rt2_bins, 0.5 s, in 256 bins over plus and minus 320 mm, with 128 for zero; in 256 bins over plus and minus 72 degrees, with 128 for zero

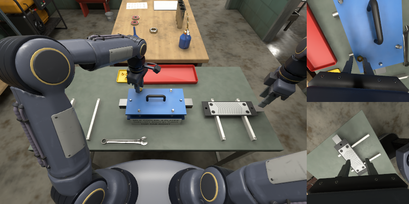R 360 -429 1016, 0 0 -100, -87 50 0, 45. L 486 68 939, 0 0 -100, -92 39 0, 29. Base. Head 0 55. Camera 44 0 1452, 57 0 -82, 0 -100 0

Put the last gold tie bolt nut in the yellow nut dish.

0 128 128 128 128 128 128 151 125 128 128 128 128 128 188 128 128 128 128 128
